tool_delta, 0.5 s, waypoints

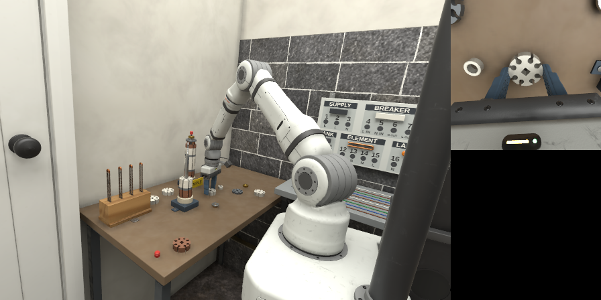R -35 433 1029, 0 100 -1, -45 -1 -89, 51. Base. Camera 450, 2 23 97, 100 -9 0

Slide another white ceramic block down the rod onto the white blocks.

R500500470500499500489 B500500500
